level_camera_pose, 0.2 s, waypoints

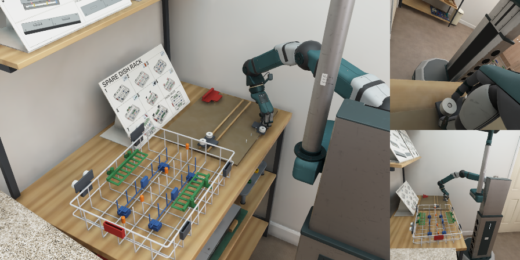R 300 966 1400, 6 99 12, 34 9 -94, 21, tips 15 23 125, 15 74 125, 6 44 73. Base. Camera 998, 0 58 81, 100 0 0
R575741600506599512534509406021t500500500i500500500m500500500 B500500500

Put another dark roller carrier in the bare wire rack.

R575742600506599512533509406000t502520495i503479495m500500497
